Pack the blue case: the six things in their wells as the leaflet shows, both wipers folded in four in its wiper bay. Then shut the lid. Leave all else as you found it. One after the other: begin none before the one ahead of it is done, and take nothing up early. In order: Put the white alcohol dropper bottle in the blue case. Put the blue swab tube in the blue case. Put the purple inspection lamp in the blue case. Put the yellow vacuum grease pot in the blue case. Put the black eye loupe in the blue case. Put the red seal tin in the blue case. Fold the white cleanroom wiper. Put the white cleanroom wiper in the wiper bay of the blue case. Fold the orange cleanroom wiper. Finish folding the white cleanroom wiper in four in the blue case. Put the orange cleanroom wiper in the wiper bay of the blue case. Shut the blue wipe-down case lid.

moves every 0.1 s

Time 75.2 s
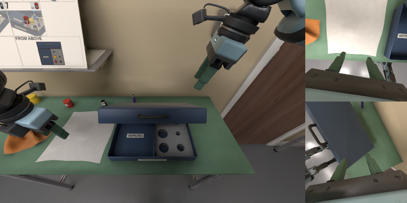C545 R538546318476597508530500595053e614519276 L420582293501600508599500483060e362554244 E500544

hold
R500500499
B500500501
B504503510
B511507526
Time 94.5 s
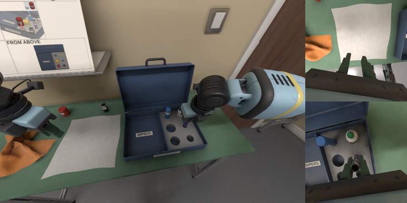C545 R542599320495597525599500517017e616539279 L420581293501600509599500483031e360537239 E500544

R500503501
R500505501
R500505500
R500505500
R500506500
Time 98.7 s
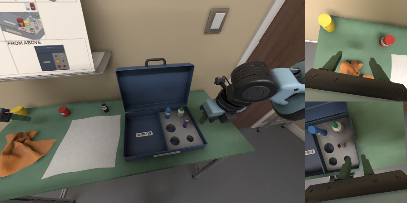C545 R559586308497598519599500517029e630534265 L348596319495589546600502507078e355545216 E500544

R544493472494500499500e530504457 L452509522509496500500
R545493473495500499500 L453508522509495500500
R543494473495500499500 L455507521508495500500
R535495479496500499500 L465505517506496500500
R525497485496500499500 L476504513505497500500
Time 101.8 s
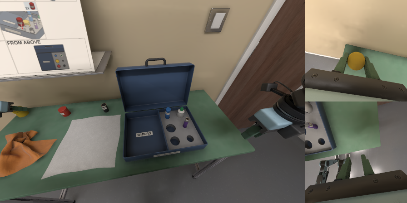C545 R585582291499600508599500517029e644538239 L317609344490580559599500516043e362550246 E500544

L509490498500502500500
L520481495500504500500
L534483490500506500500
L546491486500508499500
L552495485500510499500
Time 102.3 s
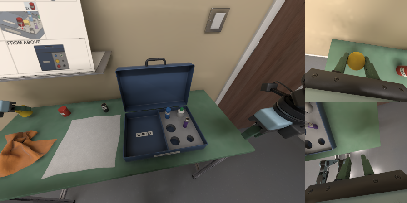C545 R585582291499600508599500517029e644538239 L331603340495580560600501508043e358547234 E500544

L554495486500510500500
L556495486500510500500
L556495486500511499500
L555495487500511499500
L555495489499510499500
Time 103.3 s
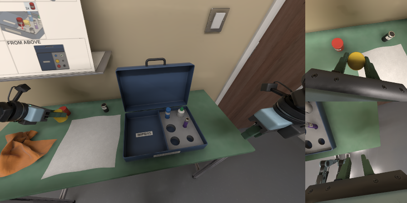C545 R585582291499600508599500517029e644538239 L395597327519580557595500468043e356546223 E500544

L555494493500510500500
L555493493500511500500
L555493494499511500500
L555494495499510500500
L555494495500510500500
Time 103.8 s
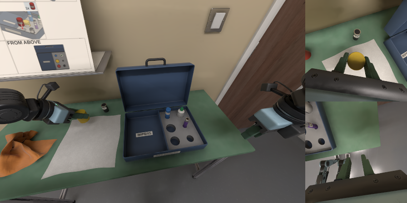C545 R585582291499600508599500517029e644538239 L426593324529580552587500451043e358547235 E500544

L555494494500510499500e510488533
L555494495500510499500e513481536
L557494496500510500500
L557496495500510500500
L555496496500510500500
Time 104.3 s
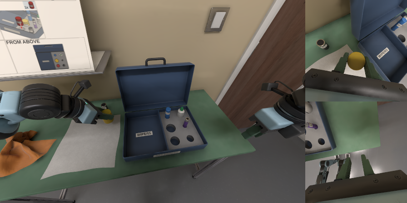C545 R585582291499600508599500517029e644538239 L457590321539580546576500435043e366541255 E500544

L554496496500511500500
L554497496500511500500e530497538
L555498497500510499500e533495537
L556499497500510499500e537496536
L555501496500510500500e541498534
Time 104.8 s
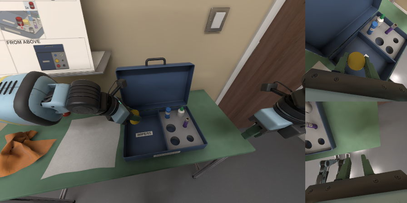C545 R585582291499600508599500517029e644538239 L487589319547580537562500421043e384540277 E500544

L555500497500510500500
L555503497500510499500
L554503497500510499500
L552504497501509500500e546502521
L540505497501507500500e535501514
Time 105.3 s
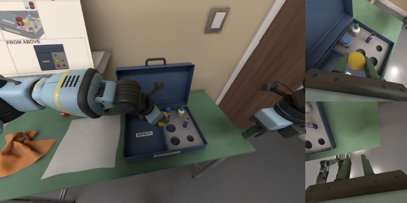C545 R585582291499600508599500517029e644538239 L517591317553580528546500411043e409541292 E500544

L527506498500505500500e523503508
L519506499500504499500e517504505
L517509499500503499500
L512513499500502500500
L506518499
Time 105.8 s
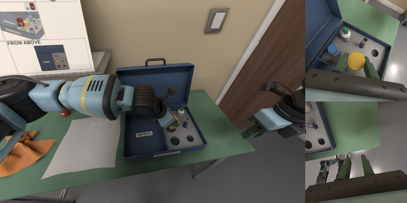C545 R584582291499600508599500517029e644538239 L526597317555580524541500409043e419544295 E500544

L502513500
hold
hold
L500500500
L499502500
L499504500
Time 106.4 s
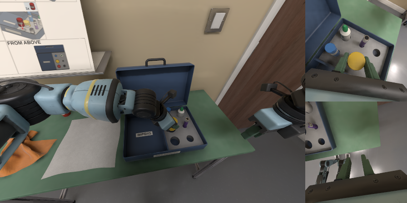C545 R585582291499600508599500517029e644538239 L527600317555580524541500409043e420547295 E500544

L499505500
L499505501
L499506501
L500506500
L500505499
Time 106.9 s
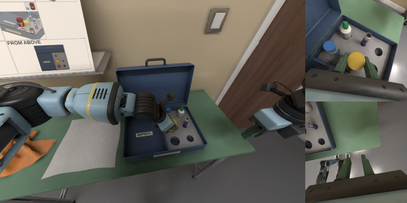C545 R585582291499600508599500517029e644538239 L526603317555580524541500409043e420549295 E500544

L500505500
L500505500
L500505500
L500505500
L500505500
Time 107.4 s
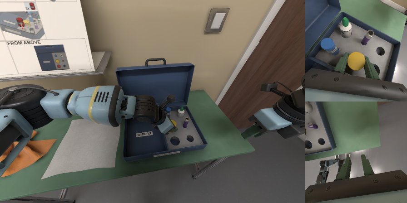C545 R585582291499600508599500517029e644538239 L526606317555580524541500409043e420551295 E500544

L500505500
L500505500
L500505499
L500505499
L500503500
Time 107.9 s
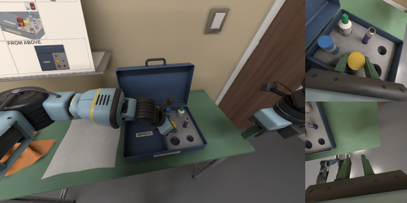C545 R585582291499600508599500517029e644538239 L526608317555580525541500409043e420552295 E500544

L500503500
hold
hold
L500500500500500500500
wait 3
L500500500500500500512
hold
hold
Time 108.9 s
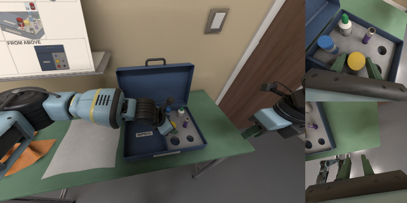C545 R585582291499600508599500517029e644538239 L526608317555580525541500409055e420552295 E500544

hold
L500499500
L498494499499500500500
L497488499
L496485498
L492484499500500500508
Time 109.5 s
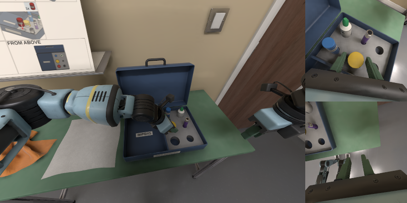C545 R585582291499600508599500517029e644538239 L526605316555580524541500409055e418550295 E500544

L481482500501497500500
L468483502501494500500
L456490504501491499500e459494485
L449497506501488498500e455497480
L446500507501487498500e454500476
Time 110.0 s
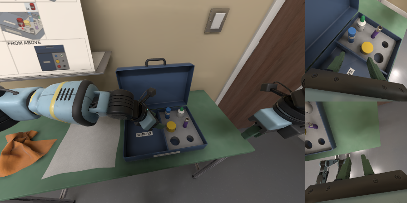C545 R585582291499600508599500517029e644538239 L506597318553578533553500415063e401546288 E500544

L446500508501488499500e455501473
L446501509502488499500e460502471
L446501510502487499500e463503469
L446501512501487499500e464501467
L448501513501488498500e469500467
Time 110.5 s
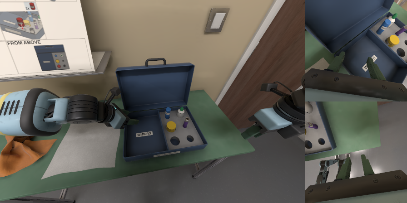C545 R585582291499600508599500517029e644538239 L476597323545576547572501430063e378547271 E500544

L448503515502487498500
L448504517502487499500
L448505520502487499500
L448506521501487499500
L449506521501487499500e488498479
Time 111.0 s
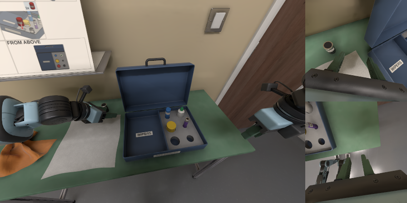C545 R585582291499600508599500517029e644538239 L447599333534573559586500450063e366549255 E500544

L453506520502488498500
L464505516502490499500
L477503510501493500500
L488501505
hold
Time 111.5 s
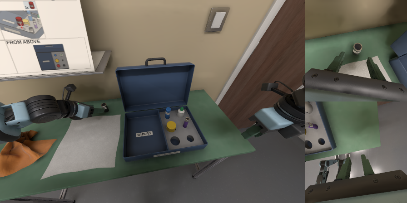C545 R585582291499600508599500517029e644538239 L430601340526571566593500464063e363548249 E500544

hold
L505506508
L509511517
L509512519
L508510517
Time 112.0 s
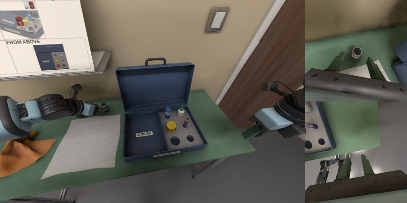C545 R585582291499600508599500517029e644538238 L432605346526571565593500464063e366550254 E500544

L506509515
L505508514
L503505509
L501502503
hold
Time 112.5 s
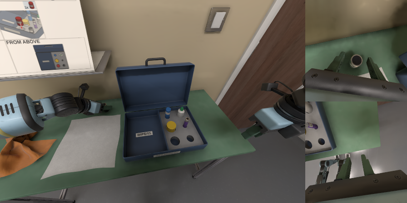C545 R585582291499600508599500517029e644538239 L435608351526571565593500464063e369552260 E500544

L500500499501500499460
L500500499501500499460
L500500500500500500460
hold
hold
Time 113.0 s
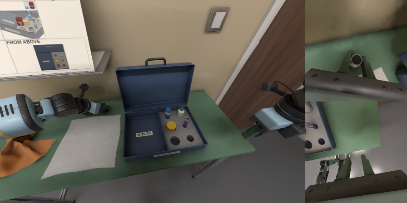C545 R585582291499600508599500517029e644538239 L435608351526571566593500464029e369552259 E500544

hold
hold
L500500500500500500493
L500500500500500500504
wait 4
L506488495500502500500
L514476488500504500500e498488498
L526474479500507500500e498488498
L536479471500511500500e500492500
